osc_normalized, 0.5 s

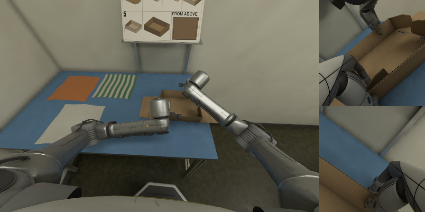R 736 -133 848, 4 0 -100, 100 0 4, 0, tips 17 41 134, 24 54 135, 5 54 136, -11 56 131. L 536 3 837, 0 0 -100, -99 11 0, 7, tips 17 -33 122, 19 -65 122, 7 -47 75, -11 -44 67. Base. Head 5 50. Camera 131 7 1413, 64 6 -77, 9 -100 0

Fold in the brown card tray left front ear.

[0.000, -0.002, 0.000, 0.000, 0.000, 0.000, 1.00, 0.000, 0.000, 0.000, 0.000, 0.000, 0.000, 0.000, 0.000, 0.000, 0.000, 0.000, 0.000, 0.026, -0.011, 0.005, 0.000, 0.000, 0.000, 0.97, 0.006, -0.014, -0.003, 0.003, 0.005, 0.005, 0.001, -0.007, -0.024, 0.000, -0.009, -0.024, 0.000, 0.000, 0.000, 0.000, 0.000]
